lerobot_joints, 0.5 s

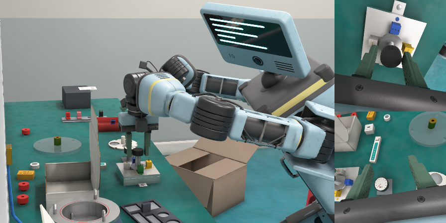R joints 126 35 -69 114 -127 77 55, 620 -76 158, 74 32 -59, 39 -92 -1, 60. L joints 145 24 -96 83 -75 93 -16, 584 110 82, 0 -1 -100, -97 -26 1, 42. Torso joints 222. Base. Camera 587 1679 659, -5 -96 -27, -100 4 3
{"right_j1.pos": 125.8, "right_j2.pos": 35.3, "right_j3.pos": -68.7, "right_j4.pos": 114.3, "right_j5.pos": -127.0, "right_j6.pos": 76.8, "right_j7.pos": 54.6, "right_grip.pos": 55, "left_j1.pos": 144.6, "left_j2.pos": 23.8, "left_j3.pos": -95.5, "left_j4.pos": 82.7, "left_j5.pos": -74.6, "left_j6.pos": 92.8, "left_j7.pos": -16.4, "left_grip.pos": 38, "t1.pos": 221.8, "forward.pos": 0.0, "left.pos": 0.0, "turn_left.pos": 0.0}

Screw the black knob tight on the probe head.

{"right_j1.pos": 126.0, "right_j2.pos": 35.3, "right_j3.pos": -68.6, "right_j4.pos": 114.3, "right_j5.pos": -126.9, "right_j6.pos": 76.9, "right_j7.pos": 54.6, "right_grip.pos": 55, "left_j1.pos": 146.8, "left_j2.pos": 23.5, "left_j3.pos": -98.8, "left_j4.pos": 82.5, "left_j5.pos": -72.0, "left_j6.pos": 90.9, "left_j7.pos": 48.7, "left_grip.pos": 38, "t1.pos": 220.9, "forward.pos": 0.0, "left.pos": 0.0, "turn_left.pos": 0.0}
